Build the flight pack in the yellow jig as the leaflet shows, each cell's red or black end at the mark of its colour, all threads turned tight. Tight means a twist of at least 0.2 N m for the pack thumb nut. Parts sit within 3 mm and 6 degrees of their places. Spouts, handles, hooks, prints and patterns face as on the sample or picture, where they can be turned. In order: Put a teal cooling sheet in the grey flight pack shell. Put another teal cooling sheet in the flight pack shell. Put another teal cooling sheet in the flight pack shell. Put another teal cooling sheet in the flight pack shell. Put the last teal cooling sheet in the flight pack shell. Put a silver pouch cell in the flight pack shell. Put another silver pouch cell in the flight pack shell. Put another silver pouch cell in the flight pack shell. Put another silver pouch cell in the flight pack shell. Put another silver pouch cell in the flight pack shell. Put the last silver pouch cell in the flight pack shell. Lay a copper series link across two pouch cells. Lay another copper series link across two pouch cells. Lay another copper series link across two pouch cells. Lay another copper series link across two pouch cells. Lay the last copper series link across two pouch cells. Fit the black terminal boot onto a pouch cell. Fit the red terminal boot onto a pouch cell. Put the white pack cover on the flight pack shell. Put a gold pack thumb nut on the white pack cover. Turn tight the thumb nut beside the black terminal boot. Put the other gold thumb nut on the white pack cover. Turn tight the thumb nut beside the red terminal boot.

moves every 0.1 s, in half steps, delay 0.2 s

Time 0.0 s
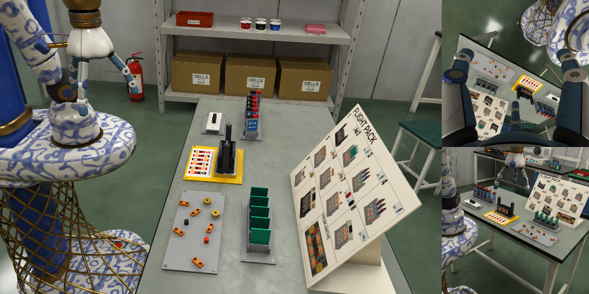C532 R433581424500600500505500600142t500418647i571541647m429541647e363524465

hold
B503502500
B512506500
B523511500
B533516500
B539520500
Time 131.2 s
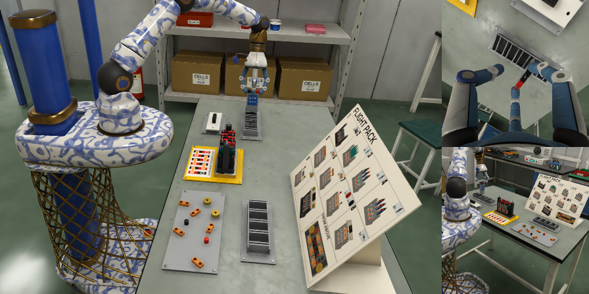C532 R536630561497596473512527596049t500469646i529516647m470517647e468546544

R473466432502570501500i490498497
R469462420502582501500m511498497e485470469
R467460412499590502500i489498497
R467460412499592502500m512498497
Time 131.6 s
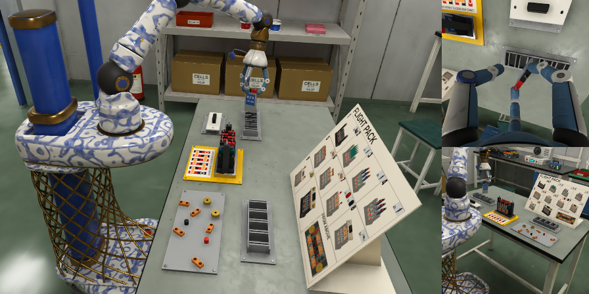C532 R531625549487597478550526583048t500469646i529515647m471516647e466542539

R467458412499594502500
R469460413499594502500i488498496m513498497
R470462414500594500500
R472462412502594501500m514498497
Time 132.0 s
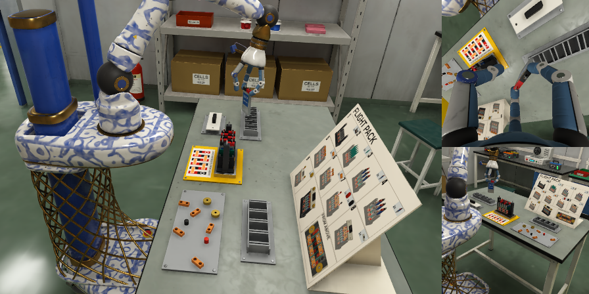C532 R523616531476597491591526533048t500469646i529515647m471516647e461535531

R472462412501594503500i488499497
R474466411499594502500i487499497e476478467
R475468410499594502500m515498496e474480471
R475470410499594502500
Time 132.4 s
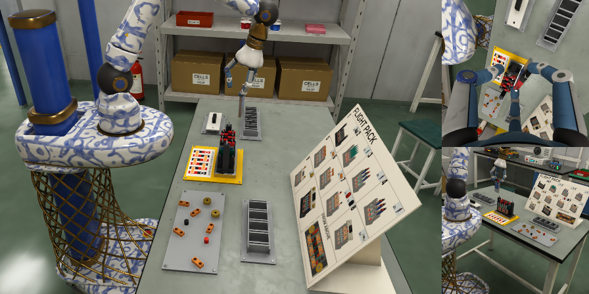C532 R517609513475596509591526468048t500469646i529515647m471516647e456529521

R476476408499594502500i486498496m516498496
R478482409499594502500i485498496
R482496414500588500500
R484514422497578501500m516498495
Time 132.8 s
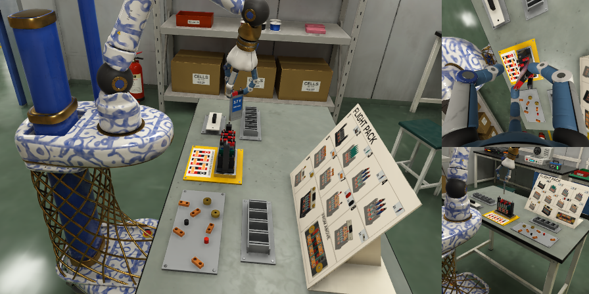C532 R513604495486596523549527417048t500469646i529516647m471516647e451525514

R487536439497562501500i484498496m517497495
R489552455497544501500
R494560472498526499500i483498496
R497560486498514499500i483498495e529514507
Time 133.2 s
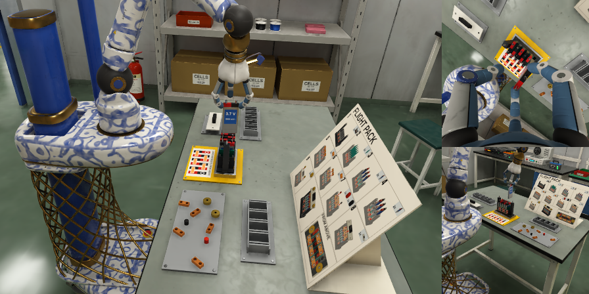C532 R510608480499596527501527404048t500469646i529516647m471516647e448523510

R499546494i482498495m518498494
R501530498
R498514499
Ri481497494
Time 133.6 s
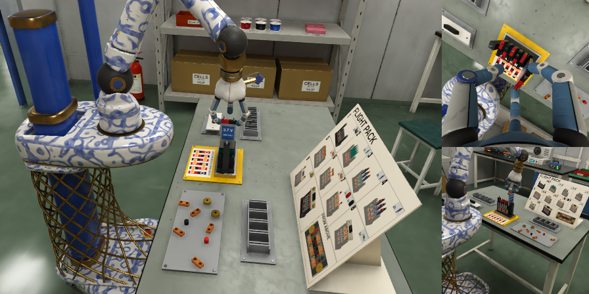C532 R509619477502596526492526404048t500469646i529516647m472516647e454526511

Rm518498494
Ri480497494m519498494
hold
hold
R500504500i479496493
